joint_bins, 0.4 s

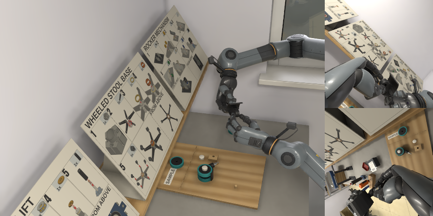R joints 44 67 -43 85 -49 67 -102, 571 -122 1162, -19 98 0, 38 8 -92, 0, tips 17 39 124, 25 59 124, 6 51 121, -13 42 59. L joints 11 23 -34 121 3 -20 103, 555 -30 1180, 24 -97 -1, -95 -24 -19, 14, tips 17 -30 123, 25 -61 125, 6 -60 124, -14 -43 57. Torso joints 726. Base. Camera 715 948 1956, 8 -81 -59, -99 -3 -10

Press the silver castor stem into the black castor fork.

126 135 134 133 109 117 98 0 128 128 128 128 128 128 128 128 128 128 128 128 144 176 130 149 167 94 140 139 128 143 128 130 111 128 128 111 128 128 129 134 128 128 128 128
